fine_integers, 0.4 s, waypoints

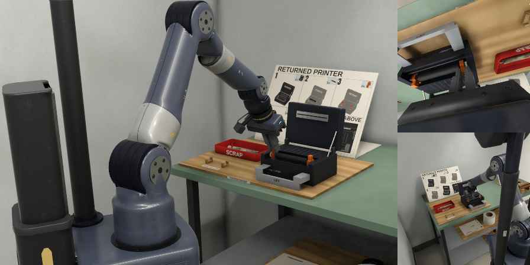R 536 309 96, 39 22 -90, -47 88 1, 9. Base. Camera -187 -1214 608, 29 92 -26, 95 -32 -5
53604,30893,9577,-6521,26125,1666,879,0,0,0

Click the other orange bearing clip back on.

53651,30896,9788,-6555,26301,1600,0,91,44,-2
